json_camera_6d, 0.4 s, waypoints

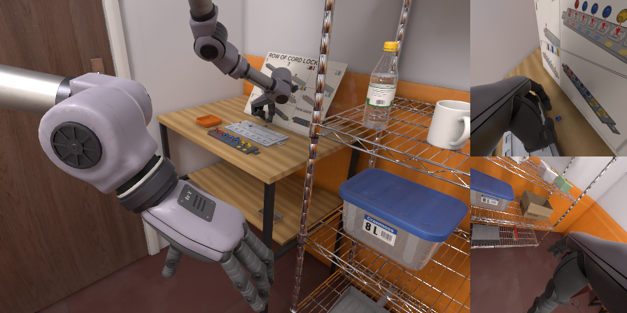R -25 146 382, 1 89 45, 100 3 -8, 96, tips 15 -12 123, 26 105 124, 5 106 125, -16 106 122, -40 102 103. L 124 -145 1272, 1 89 45, 55 37 -75, 4, tips 15 -33 108, 22 -60 110, 5 -43 74, -11 -40 66, -27 -38 59. Base. Camera 1273, -1 -89 -45
{"right": {"position": [-0.025, 0.146, 0.382], "rotation": [0.089, -0.453, 0.887, 0.996, 0.031, -0.084], "gripper": 0.096, "thumb": [0.015, -0.012, 0.123], "index": [0.026, 0.105, 0.124], "middle": [0.005, 0.106, 0.125], "ring": [-0.016, 0.106, 0.122], "little": [-0.040, 0.102, 0.103]}, "left": {"position": [0.124, -0.145, 1.272], "rotation": [0.832, -0.259, 0.491, 0.555, 0.370, -0.745], "gripper": 0.004, "thumb": [0.015, -0.033, 0.108], "index": [0.022, -0.060, 0.110], "middle": [0.005, -0.043, 0.074], "ring": [-0.011, -0.040, 0.066], "little": [-0.027, -0.038, 0.059]}, "base": [0.000, 0.000, 0.000]}

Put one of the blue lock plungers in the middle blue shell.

{"right": {"position": [-0.025, 0.146, 0.382], "rotation": [0.089, -0.454, 0.887, 0.996, 0.031, -0.083], "gripper": 0.096, "thumb": [0.015, -0.012, 0.123], "index": [0.026, 0.105, 0.124], "middle": [0.005, 0.106, 0.125], "ring": [-0.016, 0.106, 0.122], "little": [-0.040, 0.102, 0.103]}, "left": {"position": [0.128, -0.125, 1.285], "rotation": [0.827, -0.263, 0.497, 0.562, 0.370, -0.739], "gripper": 0.004, "thumb": [0.015, -0.033, 0.108], "index": [0.022, -0.060, 0.110], "middle": [0.005, -0.043, 0.073], "ring": [-0.011, -0.040, 0.066], "little": [-0.027, -0.038, 0.059]}, "base": [0.000, 0.000, 0.000]}
